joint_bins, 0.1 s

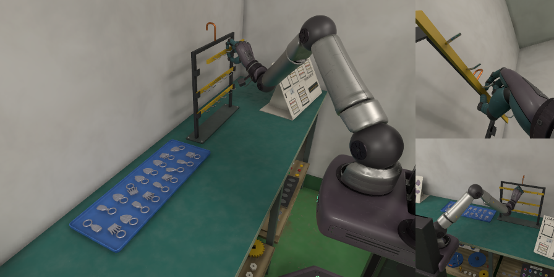R joints 42 53 -1 80 -18 -78 12, 662 -428 1149, 91 -40 -10, 12 3 99, 4, tips 19 32 107, 19 59 108, 6 45 62, -10 43 56, -22 42 51. Torso joints 675. Base. Camera 148 719 1496, 40 -74 -54, -89 -46 -1

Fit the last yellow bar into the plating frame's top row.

126 131 128 122 130 133 126 0 128 128 128 128 128 128 128 128 128 128 128 128 128 128 128 128 128 128 128
